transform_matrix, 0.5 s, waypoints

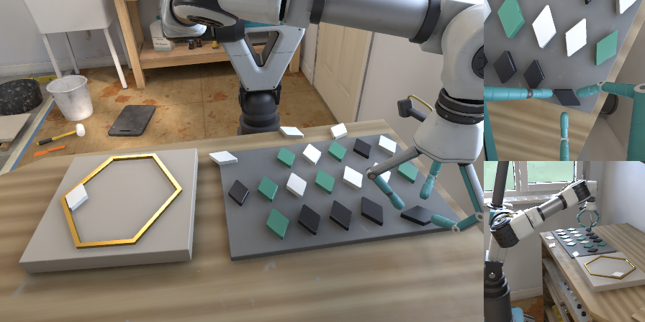R 632 208 14, 0 0 -100, 15 99 0, 49, tips 0 -31 168, 27 15 169, -27 15 168. Base. Camera 994 -83 458, -77 1 -63, 5 100 -5
matrix: -0.989 0.146 0.002 0.632 0.146 0.989 -0.002 0.208 -0.002 -0.001 -1.000 0.014; gripper: 0.049; thumb: 0.000 -0.031 0.168; index: 0.027 0.015 0.169; middle: -0.027 0.015 0.168
base: 0.000 0.000 0.000

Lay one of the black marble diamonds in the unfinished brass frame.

matrix: -0.989 0.146 0.002 0.632 0.146 0.989 -0.002 0.206 -0.002 -0.001 -1.000 -0.003; thumb: 0.000 -0.030 0.168; index: 0.026 0.015 0.169; middle: -0.026 0.015 0.168
